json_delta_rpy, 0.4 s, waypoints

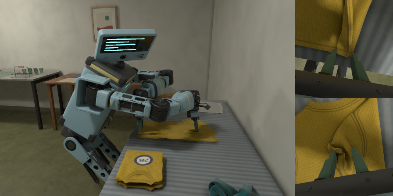R 608 0 830, 18 -1 -98, 0 -100 1, 35. L 268 -64 841, 0 0 -100, 0 -100 0, 32. Base. Camera 497 -1236 1388, -15 95 -29, 99 16 -1

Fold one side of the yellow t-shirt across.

{"right": {"position": {"x": -0.7, "y": 0.2, "z": -18.7}}, "left": {"position": {"x": -1.4, "y": -6.8, "z": -33.5}, "rotation": {"roll": -0.3, "pitch": -0.1, "yaw": 0.0}}}
